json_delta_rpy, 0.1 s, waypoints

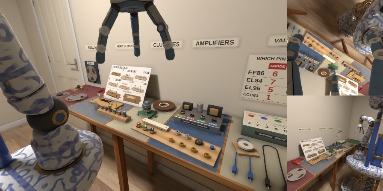R 150 -285 1198, 0 0 -100, 0 100 0, 142, tips 0 -82 147, 71 41 147, -71 41 147. Base. Camera -131 -466 1220, 81 47 -35, 49 -87 -4

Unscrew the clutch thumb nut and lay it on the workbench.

{"arm": {"position": {"x": 1.6, "y": -1.9, "z": -0.6}, "rotation": {"roll": 0.2, "pitch": 0.1, "yaw": 0.0}}, "base": {"forward": 11.5, "left": -14.8, "turn_left": -1.0}}
